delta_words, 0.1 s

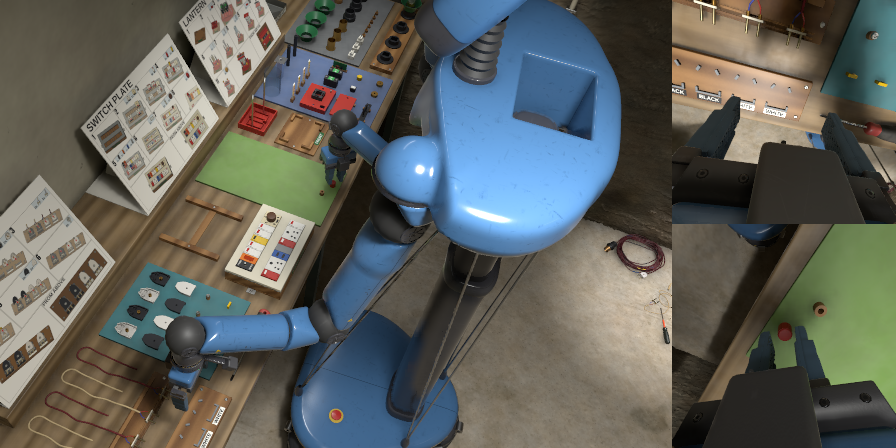R 164 1461 1303, 0 100 0, -91 0 -41, 26. L -158 1382 599, 0 100 0, 28 0 96, 94. Base. Camera 1508, 9 79 61, 99 -11 0

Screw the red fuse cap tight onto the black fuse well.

R left 1 down 6 away 1 L right 0 B500500500
